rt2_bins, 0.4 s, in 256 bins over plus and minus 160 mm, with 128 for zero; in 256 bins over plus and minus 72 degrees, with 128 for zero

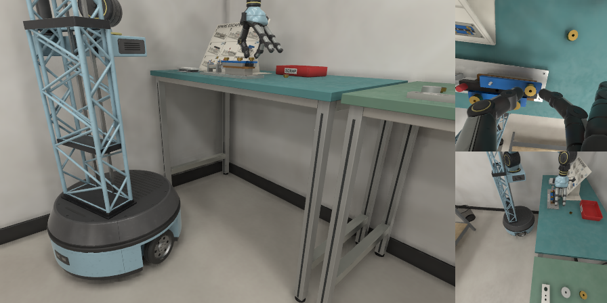R 380 -537 955, 1 0 -100, -26 -97 0, 30, tips 0 -28 176, 30 125 157, 0 26 178, -30 125 157. Base. Camera -734 -1065 951, 81 47 -35, 50 -86 1

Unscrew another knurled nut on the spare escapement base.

0 128 128 126 128 128 54 206 128 128 128 128 128 128 128 128 128 128 128 128 128 128 128
